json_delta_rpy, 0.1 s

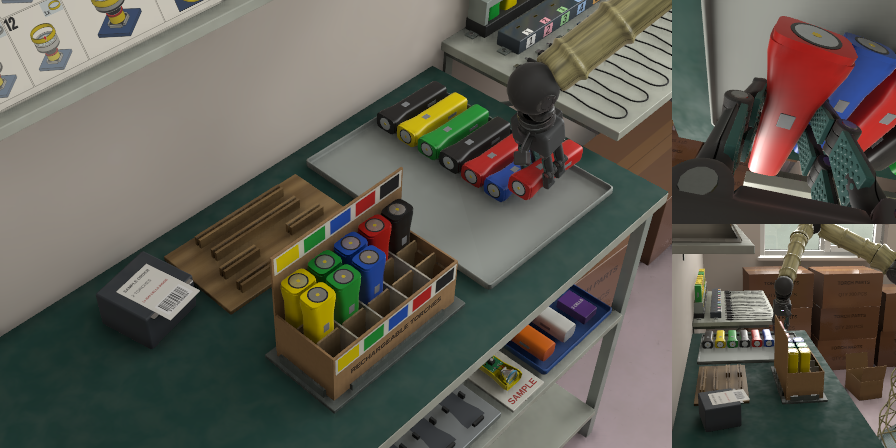R 613 -501 881, -16 -29 -95, 85 -53 2, 39. Base. Camera 600 983 2108, 19 -70 -69, -97 -26 -1

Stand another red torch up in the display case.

{"arm": {"position": {"x": 6.6, "y": 18.4, "z": 13.6}, "rotation": {"roll": 0.8, "pitch": -4.0, "yaw": -3.0}, "grip": 0.30}}
